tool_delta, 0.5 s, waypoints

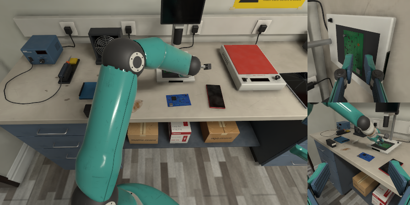R 364 362 191, -73 7 68, 69 0 73, 96. L 139 519 619, 5 68 73, 2 73 -68, 20. Camera 591, 0 78 62, 100 0 0

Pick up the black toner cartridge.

R500500500500500500500 L327536402477549482500
